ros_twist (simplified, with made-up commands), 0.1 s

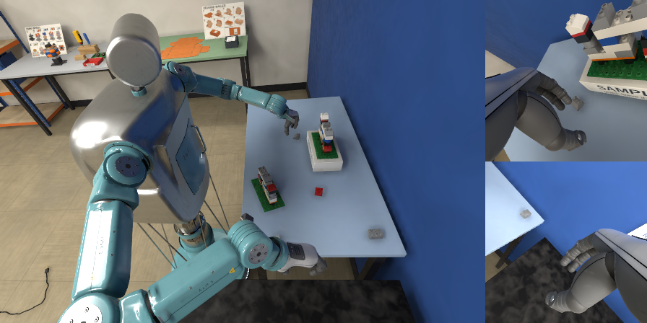R 453 -360 290, 0 0 -100, 99 15 0, 47, tips 15 16 124, 21 78 125, 4 78 125. L 492 366 149, -1 0 -100, -57 -82 0, 47, tips 15 -16 124, 21 -78 125, 4 -78 125. Base. Camera 402 -613 926, -12 70 -70, 99 6 -11

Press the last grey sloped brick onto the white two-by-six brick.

right_twist: {linear: {x: 0.000, y: 0.000, z: 0.000}, angular: {x: 0.00, y: 0.00, z: 0.00}}
right_gripper: {position: 0.048}
right_thumb: {thumb_x: 0.000, thumb_y: 0.000, thumb_z: 0.000}
right_index: {index_x: 0.000, index_y: 0.000, index_z: 0.000}
right_middle: {middle_x: 0.000, middle_y: 0.000, middle_z: 0.000}
left_twist: {linear: {x: 0.098, y: 0.234, z: -0.198}, angular: {x: -0.01, y: -0.01, z: 0.52}}
left_gripper: {position: 0.048}
left_thumb: {thumb_x: 0.000, thumb_y: 0.000, thumb_z: 0.000}
left_index: {index_x: 0.000, index_y: 0.000, index_z: 0.000}
left_middle: {middle_x: 0.000, middle_y: 0.000, middle_z: 0.000}
cmd_vel: {linear: {x: 0.000, y: 0.000}, angular: {z: 0.00}}
